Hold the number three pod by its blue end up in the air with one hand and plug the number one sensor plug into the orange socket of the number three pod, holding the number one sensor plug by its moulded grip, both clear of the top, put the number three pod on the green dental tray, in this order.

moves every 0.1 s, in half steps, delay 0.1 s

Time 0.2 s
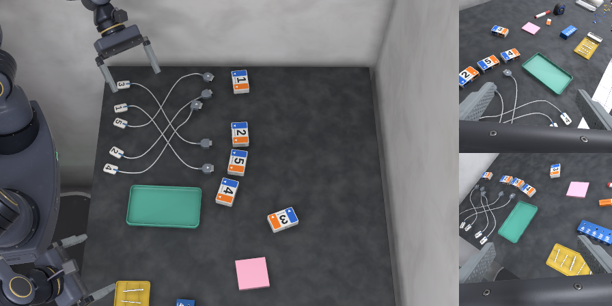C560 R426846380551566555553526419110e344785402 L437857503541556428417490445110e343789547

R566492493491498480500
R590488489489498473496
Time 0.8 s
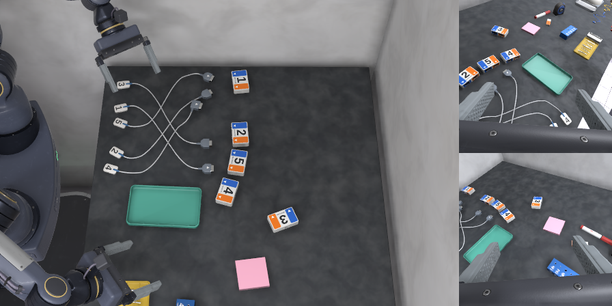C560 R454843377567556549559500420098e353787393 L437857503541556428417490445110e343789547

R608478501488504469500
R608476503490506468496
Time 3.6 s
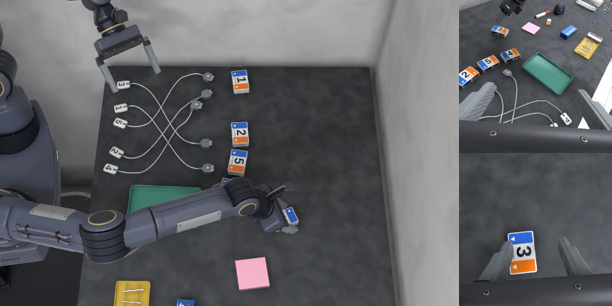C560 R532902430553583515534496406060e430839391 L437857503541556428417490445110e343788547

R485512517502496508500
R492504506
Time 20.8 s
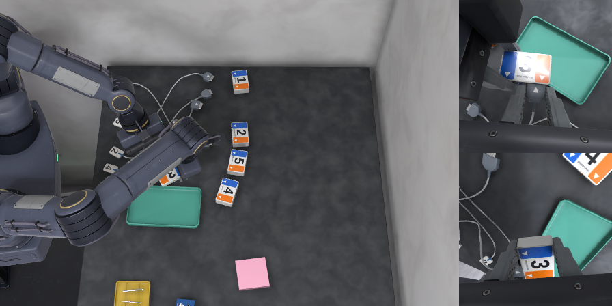C560 R462894461483597517541522412045e421821394 L450892464533590470411518458026e367793488

L495496512
hold
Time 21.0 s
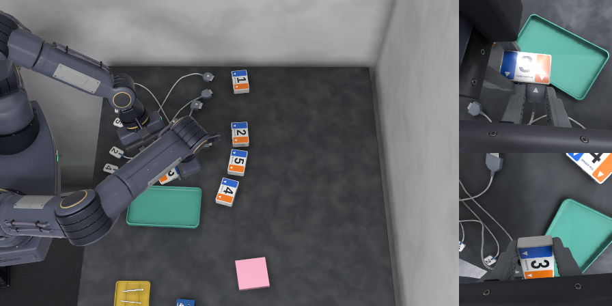C560 R461894463482597518540524412045e421821394 L449892466531590469410517460026e367793489

L496496504502500500500
hold
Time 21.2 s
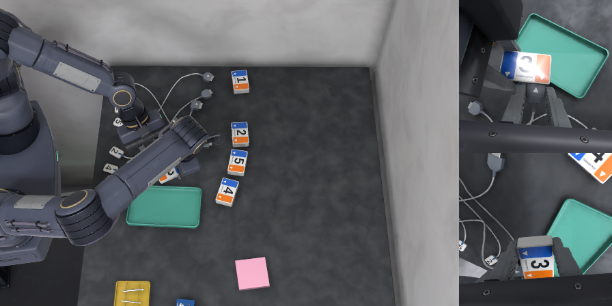C560 R461894463482596519540525412045e421821394 L449891466531590469410517461026e367793490

hold
L498498502
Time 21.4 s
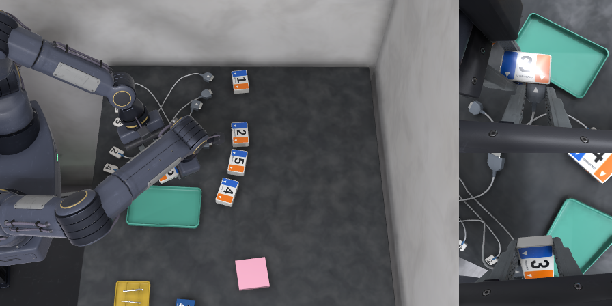C560 R461894463481596519540525412045e421821394 L449891466531590469410517461026e367793489

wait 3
L496498502500500500511
hold
hold
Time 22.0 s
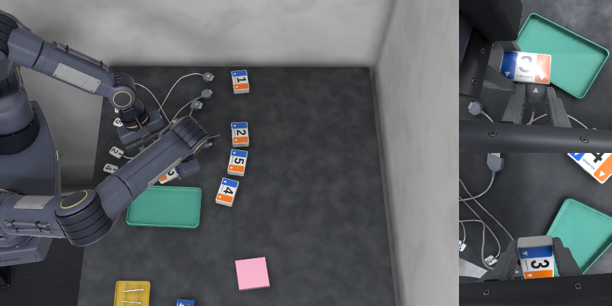C560 R461894463482596519540525412045e421821394 L449892466531590469410517461026e367793489

hold
L498496502
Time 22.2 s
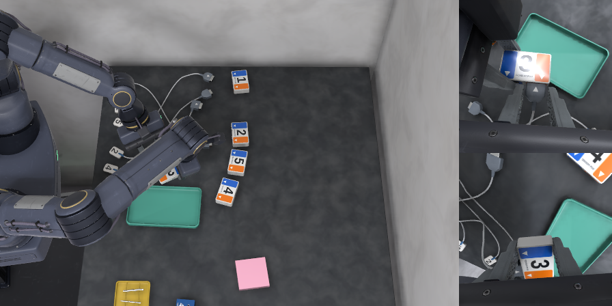C560 R461894462482597518540524412045e421821394 L449892466531590469410517461037e367793489

L492482508
L487464517
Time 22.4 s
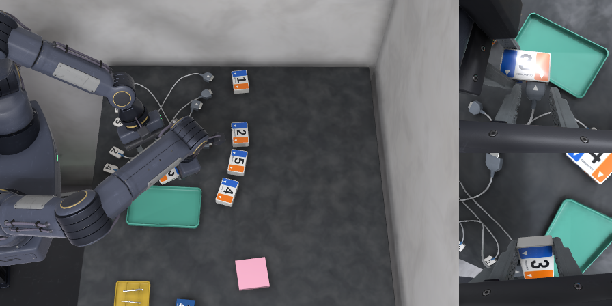C560 R461894462482597518540524412045e421821394 L449891466531590469410517461037e367793489

L484450537502498498500
L487444559502498496500
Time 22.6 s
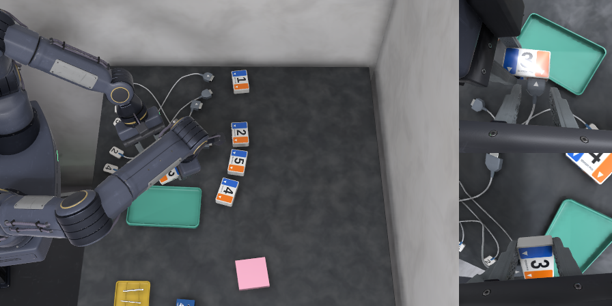C560 R461894462482597518540524412045e421821394 L448888468531590469410517461037e364791491

R498506492494498500500 L492446579504496494500
R499518478488498503500 L501456590506496492500
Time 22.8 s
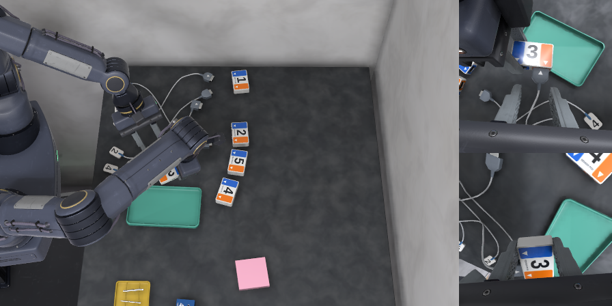C560 R461894462482597518540524412045e421821394 L446882474532590470410519460037e360789495

R500530462480496503500 L502466584506496492500
R501538450474494503500 L504474574504496494500
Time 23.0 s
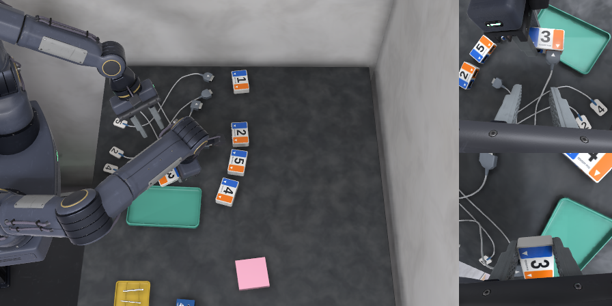C560 R461896460481597514541521411045e422822395 L446877483535589472412523459037e357787500

R499538448472494503500 L501480554504496496500
R500534452474496503500 L500484538504498496500
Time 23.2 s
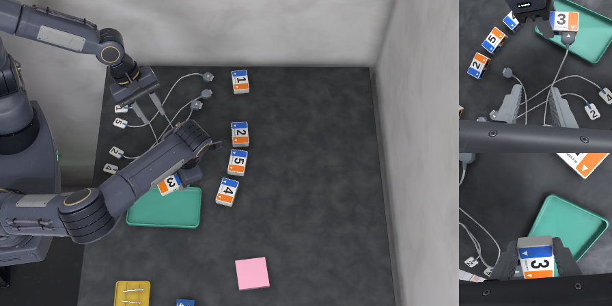C560 R462899457480598508542516411045e423823396 L447875489537589474412525459037e355786504

R500524466480496503500 L499490518
R501516476486496503500
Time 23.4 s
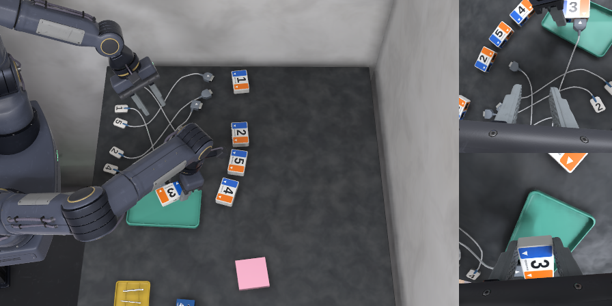C560 R462904450478597495544505410045e424824397 L447873495539589475413527458037e354785506

R499508488
R498502496
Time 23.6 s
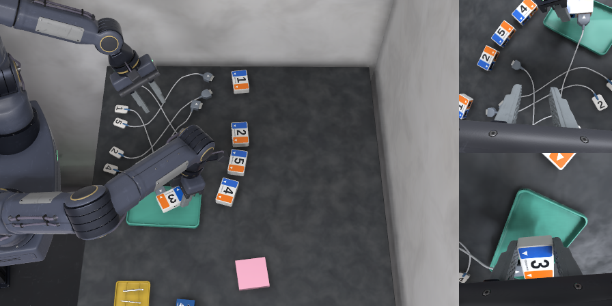C560 R462906447477597490545501411045e425824399 L447872496540588476413527458037e354785507

hold
hold
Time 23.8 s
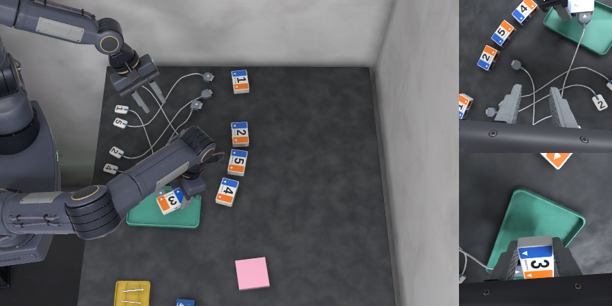C560 R462906447477597489545501411045e425825399 L447872496540589476413527458037e354785507

R498512500
R498526500
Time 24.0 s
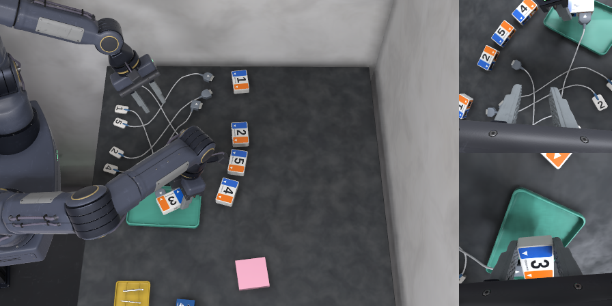C560 R462906447477597489545501411045e425825399 L447872496540589476413527458037e354785507

R498532500
R498528500
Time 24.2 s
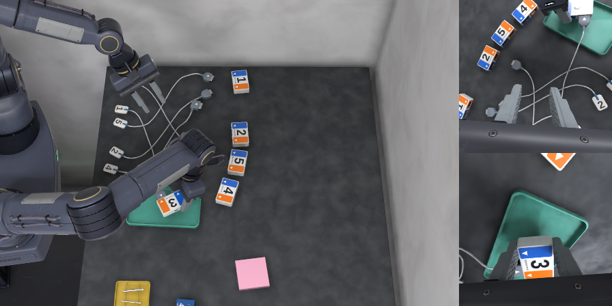C560 R462910446477597489545501411045e426826399 L447872496540589476413527458037e354785507

R498524500 L498498502
R498516500
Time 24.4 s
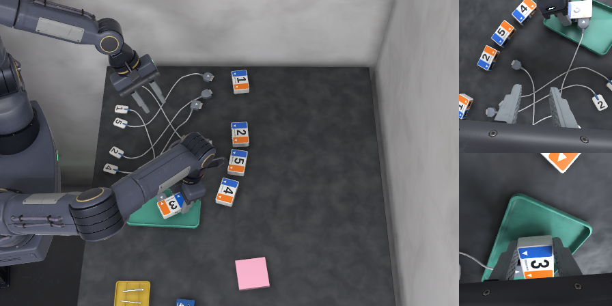C560 R462913446477597489545501411045e426827399 L447872496540589476413527458037e354785507

R498506500
hold
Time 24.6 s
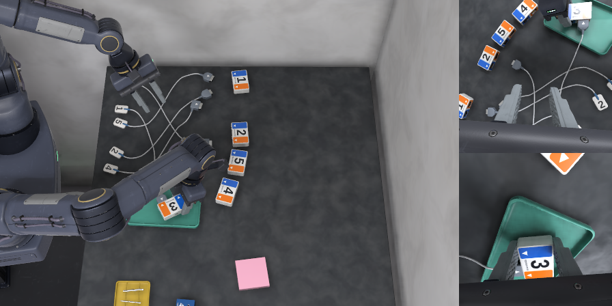C560 R462915446477597489545501411045e427828399 L447872496540589476413527458037e354785507

hold
R498500502500500500512
hold
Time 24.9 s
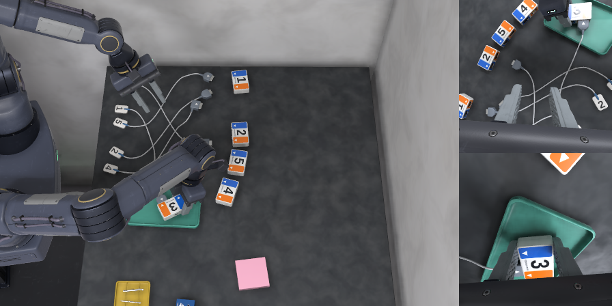C560 R462915446477597489545501411045e427828399 L447872496540589476413527458037e354785507

R498498500
hold
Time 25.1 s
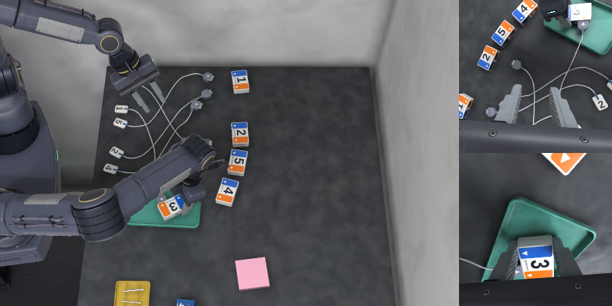C560 R462915447477597489545501411045e427829399 L447872496540589476413527458037e354785507

hold
hold
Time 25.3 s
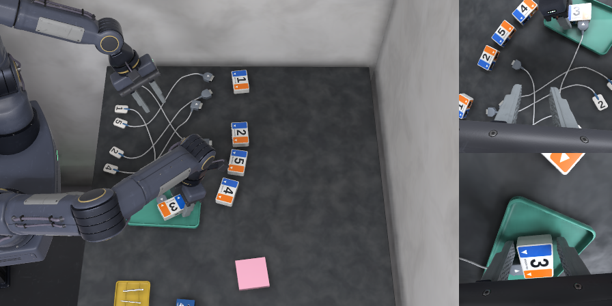C560 R462915446477597489545501411057e427828399 L447872496540589476414527458037e354785507

R500496500
R502482502
R504464504
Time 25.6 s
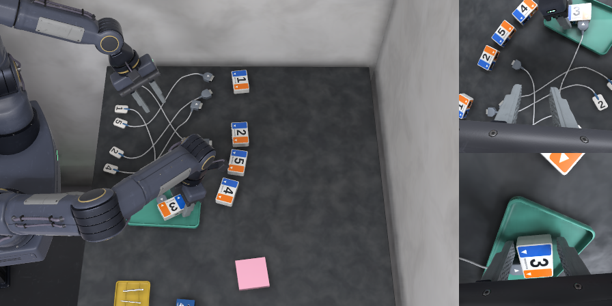C560 R462915446477597489545501411057e427828399 L447872496540589476413527458037e354785507

R502444504
R494432502
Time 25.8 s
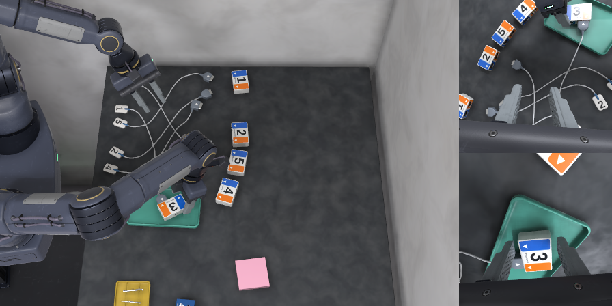C560 R463912447477597489545501411057e426827399 L447872496540589476413527458037e354785507

R476426497
R462428492
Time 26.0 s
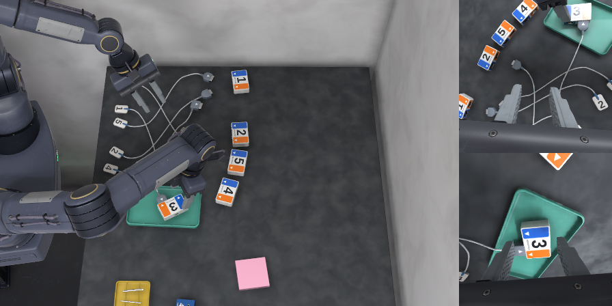C560 R462905447477597489545501411057e424824399 L447872496540589476413527458037e354785507

R457436490
R463448490
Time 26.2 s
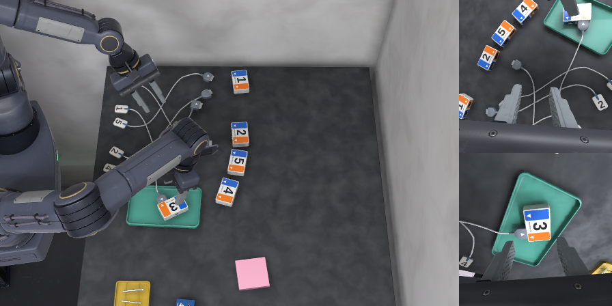C560 R457895446477597489545500411057e421819397 L447872496540589476413527458037e354785507

R476464493
R482474497
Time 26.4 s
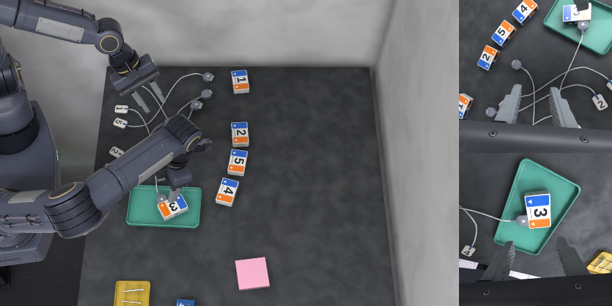C560 R455891445477597489545501411057e417815395 L447872496540589476413527458037e354785507

R490486499
R496494500
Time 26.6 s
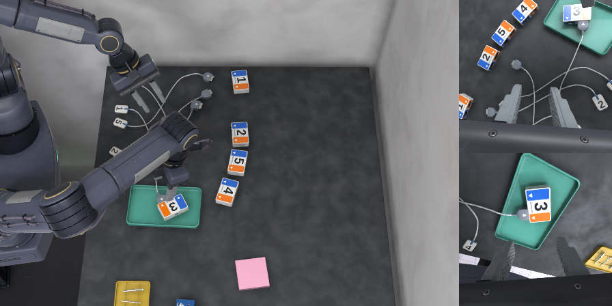C560 R453888445477597489545501411057e415814395 L447872496540589476413527458037e354785507

hold
hold
